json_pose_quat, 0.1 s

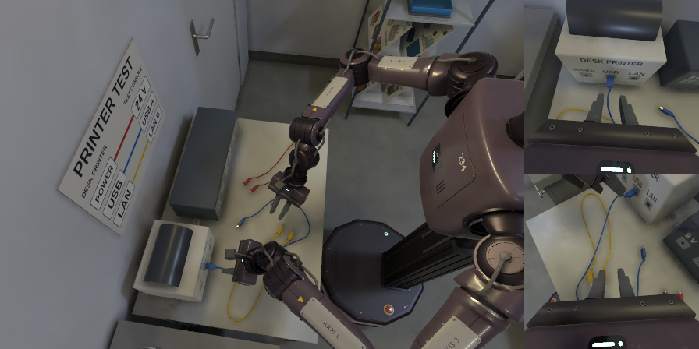R 499 51 110, 26 48 -84, 89 -46 1, 22. L 619 228 104, 63 -1 -78, -2 -100 0, 28. Base. Camera 491 409 1027, 7 -47 -88, -99 -15 0
{"right": {"position": [0.499, 0.051, 0.110], "rotation": [0.143, -0.818, -0.500, -0.246], "gripper": 0.022}, "left": {"position": [0.619, 0.228, 0.104], "rotation": [0.003, 0.943, -0.007, 0.334], "gripper": 0.028}, "base": [0.000, 0.000, 0.000]}

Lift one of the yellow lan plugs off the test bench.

{"right": {"position": [0.475, 0.043, 0.096], "rotation": [0.125, -0.813, -0.533, -0.197]}, "left": {"position": [0.598, 0.222, 0.119], "rotation": [0.052, 0.947, -0.043, 0.314], "gripper": 0.024}}
